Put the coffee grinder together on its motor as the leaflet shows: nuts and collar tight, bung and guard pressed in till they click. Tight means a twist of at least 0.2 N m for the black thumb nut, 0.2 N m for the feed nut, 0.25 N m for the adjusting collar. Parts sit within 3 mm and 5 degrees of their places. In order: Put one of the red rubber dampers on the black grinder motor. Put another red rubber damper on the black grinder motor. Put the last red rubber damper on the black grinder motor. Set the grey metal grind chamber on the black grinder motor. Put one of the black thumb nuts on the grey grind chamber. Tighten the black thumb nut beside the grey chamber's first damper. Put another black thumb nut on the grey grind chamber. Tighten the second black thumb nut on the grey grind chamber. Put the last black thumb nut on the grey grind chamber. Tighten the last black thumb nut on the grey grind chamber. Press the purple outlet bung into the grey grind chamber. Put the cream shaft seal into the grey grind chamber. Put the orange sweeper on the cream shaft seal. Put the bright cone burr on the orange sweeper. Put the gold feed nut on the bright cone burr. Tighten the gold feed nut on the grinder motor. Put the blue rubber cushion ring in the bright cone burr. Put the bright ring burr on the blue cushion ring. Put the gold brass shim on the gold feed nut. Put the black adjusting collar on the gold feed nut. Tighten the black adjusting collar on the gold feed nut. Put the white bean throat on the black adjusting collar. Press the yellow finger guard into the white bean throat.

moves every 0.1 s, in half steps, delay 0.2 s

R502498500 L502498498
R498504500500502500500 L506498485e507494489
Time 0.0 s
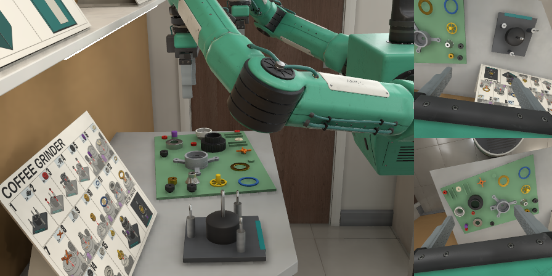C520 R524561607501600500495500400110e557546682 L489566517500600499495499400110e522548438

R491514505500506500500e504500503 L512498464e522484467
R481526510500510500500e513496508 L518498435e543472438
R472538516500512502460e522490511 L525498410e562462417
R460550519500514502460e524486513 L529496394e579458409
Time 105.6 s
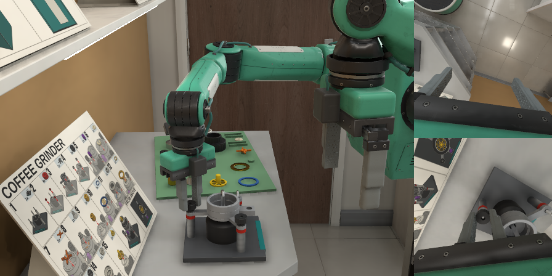C520 R487622485501600501591499542024e509561574 L542566390500600500513500401110e624552379

R504500502502530500500
hold
R504500502500500500500
hold
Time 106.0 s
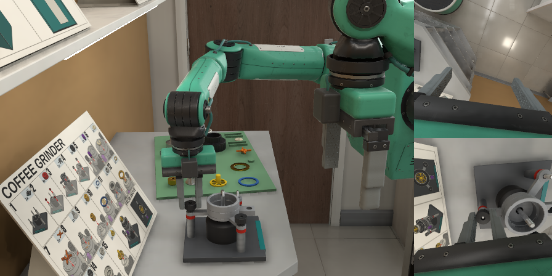C520 R487622485501600501600499509024e510561574 L542566390500600500513500401110e624552379

R502498502500500500500
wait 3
R502498502500448500515
R504500502500400500508
R504500502500376498500
R502498502500376498500
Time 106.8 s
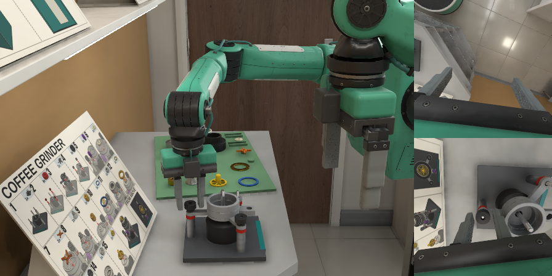C520 R487623485501600501591499541036e509561574 L542566390500600500513500401110e625552379

R500498502498376500500
R502498502498376500500
R502498504500376500500
R502498502500376500500
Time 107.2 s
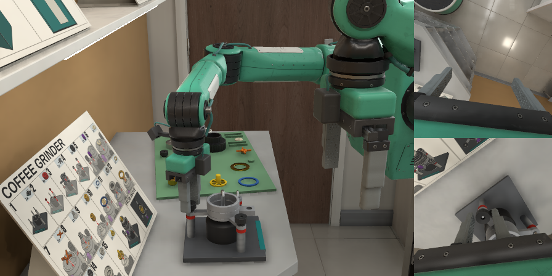C520 R487623485501600501525499597032e509563574 L542566390500600500513500401110e624552379

R502498502500376500500
R502498502500376498500
R502498502500378498500
R502498502498376498500
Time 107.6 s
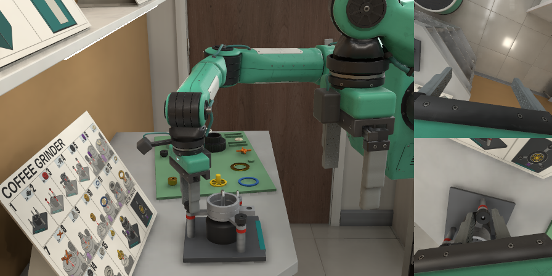C520 R487623485501600501440499580032e509564574 L542566390500600500513500401110e624552379

R502498502498376500500
R502498504500378500500
R502498502500376500500
R502498502500374498500
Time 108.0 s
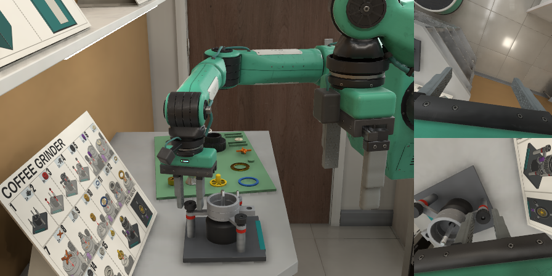C520 R487623485501600501400501505032e509566574 L542566390500600500513500401110e624552379

R502498502500376498500
R502498502500376498500
R502498502498376500500
R502498502498376500500
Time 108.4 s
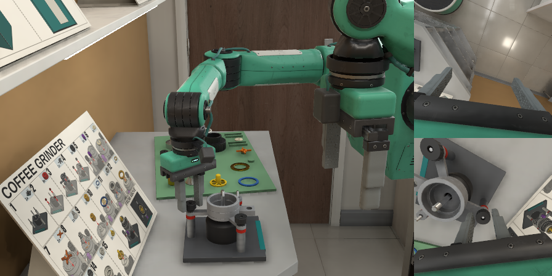C520 R487623485501600502434502425032e509567574 L542566390500600500513500401110e624552379

R502498504500376500500
R502498502500376498500
R502498502500376498500
R502498502500394500468
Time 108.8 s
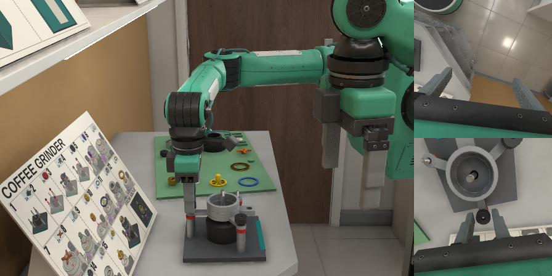C520 R487623485501600501517501401032e509567574 L542566390500600500513500401110e624552379

R502498502500476500500
R502498502500566500500
R502498502500612502500
R502498502500622502500
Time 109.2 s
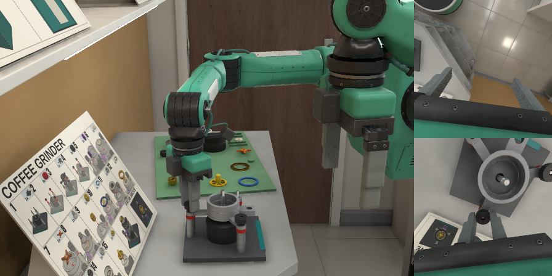C520 R487623485501600501537501407024e509567574 L542566390500600500513500401110e624552379

R502498502500624502500
R502498502500624502500
R502498502500622502500
R502498502500624502500
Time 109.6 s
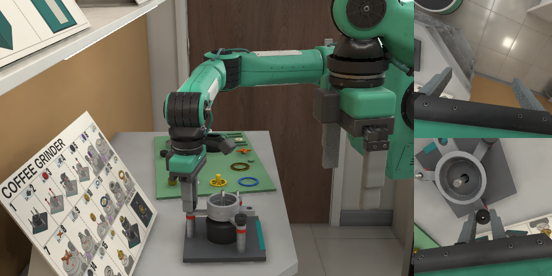C520 R487623485501600501452501412024e509567574 L542566390500600500513500401110e624552379

R502498502500626502500
R502498502500624502500
R502498502500624502500
R504498502500624502500
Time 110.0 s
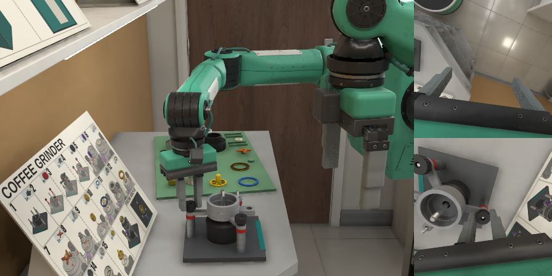C520 R487623485501600501402501482024e509566574 L542566390500600500513500401110e624552379

R504498504502624502500
R504498504502624502500
R504498502502622502500
R504498502502622502500
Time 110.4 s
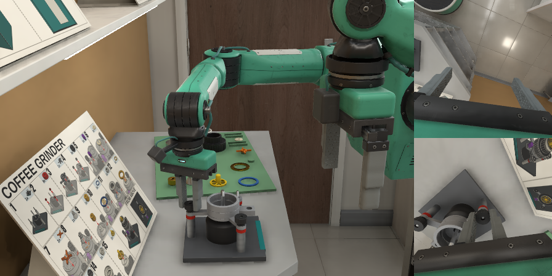C520 R487623485501600501425500566024e509565575 L541566390500600500513500401110e625552379

R504498502502624502500
R504498502502624502500
R504498502502624500500
R504498502502624500500
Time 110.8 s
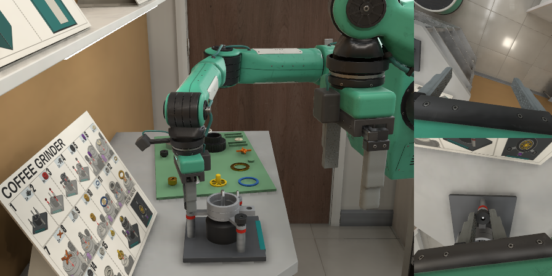C520 R487623485501600501503499600024e509564575 L542566390500600500513500401110e624552379

R504498502502622500500
R504498502502624500500
R504498502500626500500
R504498502500618502500
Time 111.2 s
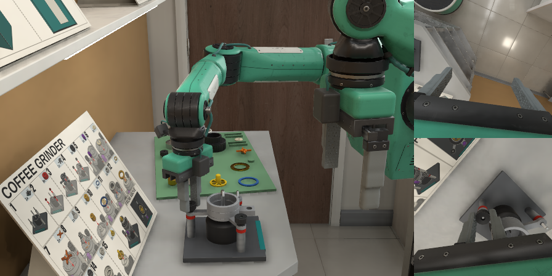C520 R487623485501600501579499561024e509563574 L542566390500600500513500401110e624552379

R504498502500574500500
R504498502500528500500
hold
hold
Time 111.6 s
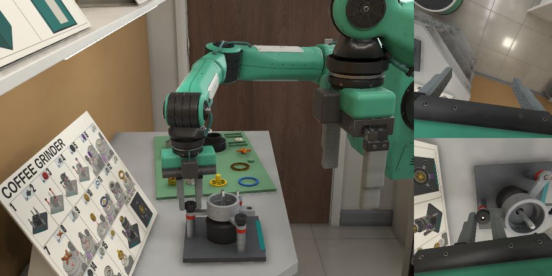C520 R487623485501600501600499509024e509562574 L542566390500600500513500401110e625552379

R504498502500450500515
R504498502500400500508
R504498502500376500500
R500498502500376500500
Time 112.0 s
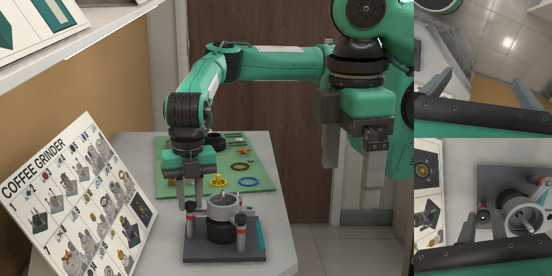C520 R487623485501600501591499541032e509562574 L542566390500600500513500401110e625552379

R500498504500376498500
R502498504500374498500
R502498502498374500500
R502498502498378500500
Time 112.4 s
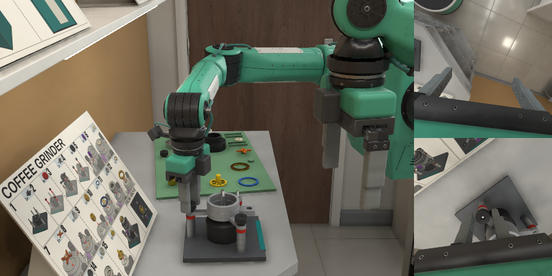C520 R487623485501600502524498597032e509564574 L542566390500600500513500401110e625552379

R502498502500378500500
R502498502500376500500
R502498502500376498500
R502498502500376498500
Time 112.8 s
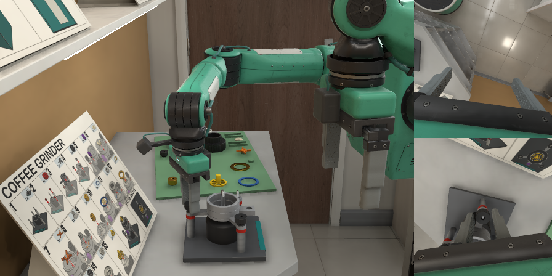C520 R487623485501600501440499580032e509565574 L542566390500600500513500401110e624552379

R502498502498378500500
R502498502498378500500
R502498504500376498500
R502498502500374498500
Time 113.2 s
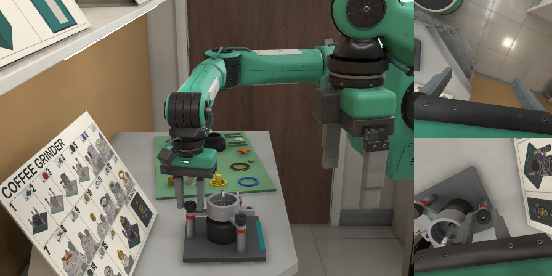C520 R487623485500600501400500505032e509566575 L542566390500600500513500401110e624552379

R502498502500376498500
R502498502500376500500
R502498502498376500500
R502498502498376498500
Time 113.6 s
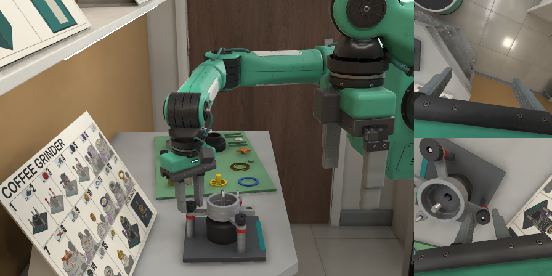C520 R487623485501600502434502425032e509567574 L542566390500600500513500401110e624552379

R502498504500376498500
R502498502500376500500
R502498502500376500500
R502498502500392500468
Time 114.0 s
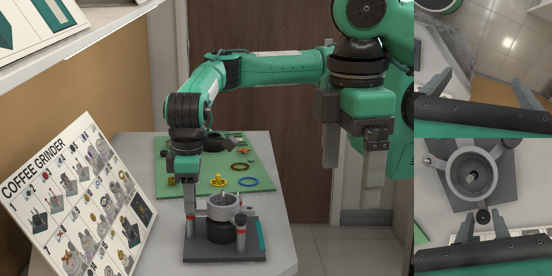C520 R487623485501600501517501401032e509568574 L542566390500600500513500401110e624552379

R502498502500476500500
R502498502500566500500
R502498502500614500500
R502498502500624502500
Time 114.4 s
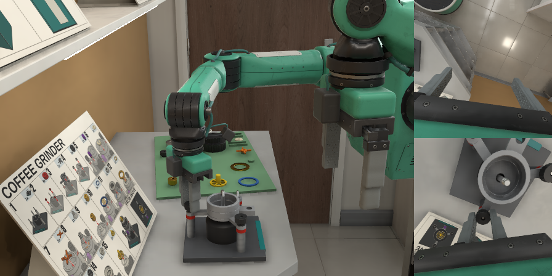C520 R487623485501600501538501407025e509568574 L542566390500600500513500401110e624552379

R502498502500624502500
R502498502500624502500
R502498502500624502500
R502498502500624502500
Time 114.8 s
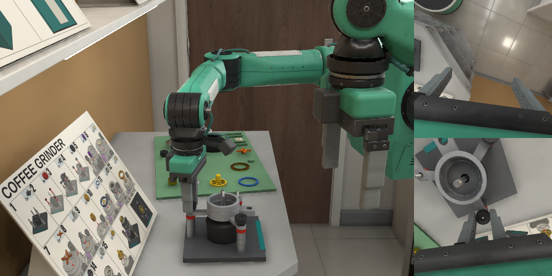C520 R487623485501600501452501412025e509567574 L542566390500600500513500401110e624552379

R502498502500624502500
R502498504500622502500
R502498504500624502500
R504498504500624502500
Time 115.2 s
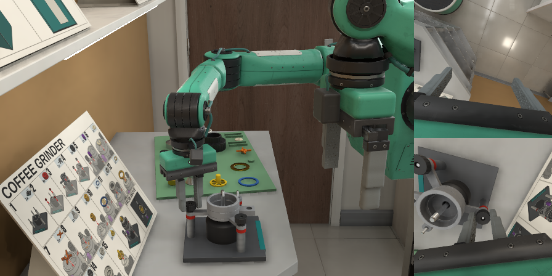C520 R487623485501600501402501483025e509566574 L542566390500600500513500401110e624552379

R504498504502622502500
R504498502502622502500
R504498502502622502500
R504498502502624502500
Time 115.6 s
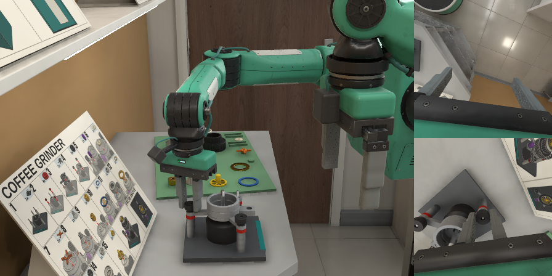C520 R487623485501600501424501565025e509566575 L542566390500600500513500401110e625552379

R504498502502626502500
R504498502502626502500
R504498502502622502500
R504498502502622500500
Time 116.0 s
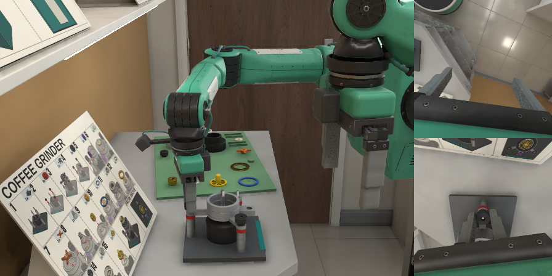C520 R487623485501600500504500600025e509565575 L542566390500600500513500401110e624552379

R504498502502622500500
R504498502502624500500
R504498502500626500500
R502498502500618500500
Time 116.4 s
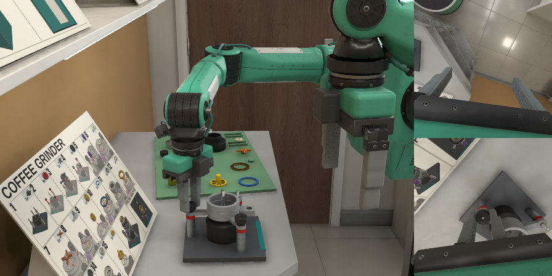C520 R487623485501600501579499561025e509563574 L542566390500600500513500401110e625552379

R502498504500460500500
hold
hold
hold
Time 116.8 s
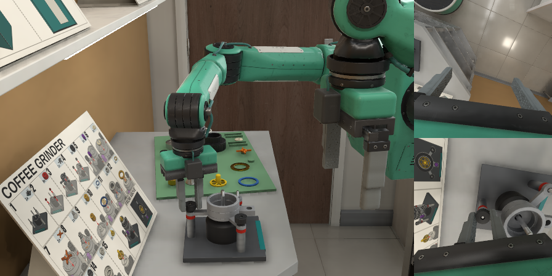C520 R487623484501600501586499552024e509563574 L542566390500600500513500401110e625552379

hold
R502498504500522500500
R502498504500542500500
R502498504500536500500
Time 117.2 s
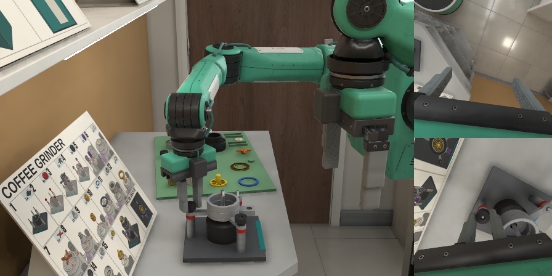C520 R487623484500600501585499553024e509563574 L542566390500600500513500401110e624552379

hold
R502498504500506502500
hold
hold
